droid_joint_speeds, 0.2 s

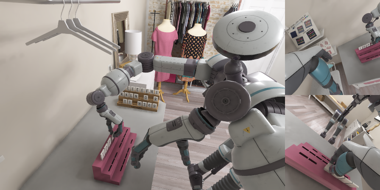R joints 113 28 -104 82 122 -85 -122, 688 -59 175, 10 9 -99, -98 20 -8, 1, tips 21 48 153, 30 69 154, 6 70 154. L joints 33 79 30 140 84 -98 44, 458 380 496, -1 0 -100, -100 1 1, 119, tips 21 14 152, 30 -130 154, 6 -130 154. Torso joints 460. Base. Camera 529 699 894, -1 -87 -50, -100 -2 5

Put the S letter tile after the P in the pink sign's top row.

[-0.01, -0.21, -0.08, -0.24, 0.00, -0.19, 0.10, 1.00, 0.000, 0.000, 0.000, 0.000, 0.000, 0.000, 0.000, 0.000, 0.000, 0.01, 0.03, -0.01, 0.01, 0.01, 0.01, 0.02, 0.00, 0.000, 0.000, 0.000, 0.000, 0.000, 0.000, 0.000, 0.000, 0.000, -0.001, 0.000, 0.000, 0.00]
